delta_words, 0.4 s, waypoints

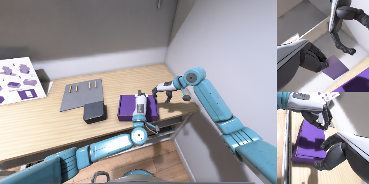R 129 458 361, 0 100 0, -89 0 46, 50, tips 15 14 124, 21 79 125, 4 80 125. L 18 439 367, 0 47 88, 0 88 -47, 0, tips 15 -40 123, 21 -51 125, 5 -52 125. Base. Head 0 48. Camera 1426, 0 74 67, 100 0 0

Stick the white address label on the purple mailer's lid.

R left 44 down 10 away 23 ccw 9 close 15t500507500i500492500m500491500 L down 50 near 15 tipaway 0 open 1t501492497i500506498m500503499 B500500500
